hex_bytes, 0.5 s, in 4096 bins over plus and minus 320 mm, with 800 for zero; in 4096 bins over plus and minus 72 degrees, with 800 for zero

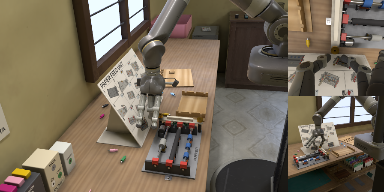R 8 605 1002, -1 100 -4, -26 -4 -96, 30, tips 0 -27 176, 30 125 157, 0 26 178, -30 124 157. Base. Camera 686, -3 46 89, 100 6 0

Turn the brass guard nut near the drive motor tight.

8A27677F7800800800CF18008078018008008008008008008008008008008007FF
